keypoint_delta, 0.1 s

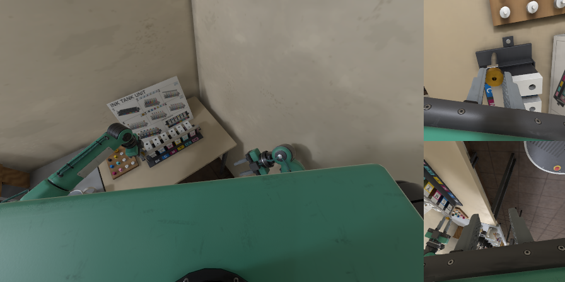R 132 643 213, -67 74 -3, 49 41 -77, 44. L -386 711 319, 0 100 -1, -25 0 97, 25. Base. Head -6 61. Camera 828, 0 87 49, 100 0 0

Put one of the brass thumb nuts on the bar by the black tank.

R500500500 L499500500515500477490500523 B500500500 E500500
